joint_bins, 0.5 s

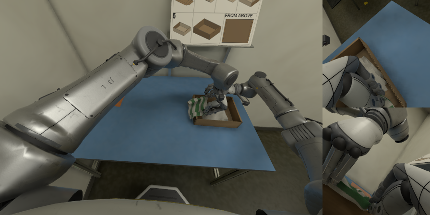R joints 43 45 -28 61 141 -79 -89, 672 -223 908, 5 75 -66, 0 66 75, 0, tips 16 37 134, 21 50 134, 5 45 132, -11 52 131. L joints 104 -1 -113 51 -50 55 148, 551 -214 894, 3 48 -88, 0 88 48, 0, tips 16 -36 134, 25 -50 134, 4 -53 135, -11 -51 131. Torso joints 718. Base. Head 5 50. Camera 134 3 1412, 64 6 -77, 9 -100 0

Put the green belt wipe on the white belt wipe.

134 141 115 128 107 127 131 0 128 128 128 128 128 128 128 128 128 128 128 128 104 122 159 113 101 117 127 1 128 128 128 128 128 128 128 128 128 128 128 128 128 128 128 128 128 128
